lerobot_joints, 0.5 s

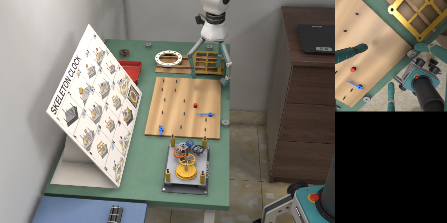R joints 108 65 -112 112 -88 79 49, 453 -267 65, 0 0 -100, -100 5 0, 109, tips 0 -61 200, 53 30 200, -53 30 200. Torso joints 304. Base. Camera 770 931 946, -10 -76 -65, -99 15 -2
{"j1.pos": 108.0, "j2.pos": 64.8, "j3.pos": -112.1, "j4.pos": 111.9, "j5.pos": -88.2, "j6.pos": 78.8, "j7.pos": 48.6, "grip.pos": 62, "thumb_x.pos": 0.0, "thumb_y.pos": -60.9, "thumb_z.pos": 200.0, "index_x.pos": 52.6, "index_y.pos": 30.3, "index_z.pos": 199.8, "middle_x.pos": -52.6, "middle_y.pos": 30.5, "middle_z.pos": 199.6, "t1.pos": 303.8, "forward.pos": 0.0, "left.pos": 0.0, "turn_left.pos": 0.0}

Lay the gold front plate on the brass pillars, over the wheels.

{"j1.pos": 106.9, "j2.pos": 83.3, "j3.pos": -111.6, "j4.pos": 111.0, "j5.pos": -92.1, "j6.pos": 81.2, "j7.pos": 41.4, "grip.pos": 63, "thumb_x.pos": 0.0, "thumb_y.pos": -61.1, "thumb_z.pos": 200.0, "index_x.pos": 53.0, "index_y.pos": 30.3, "index_z.pos": 199.8, "middle_x.pos": -53.0, "middle_y.pos": 30.2, "middle_z.pos": 199.5, "t1.pos": 303.8, "forward.pos": -0.1, "left.pos": 0.0, "turn_left.pos": 0.0}
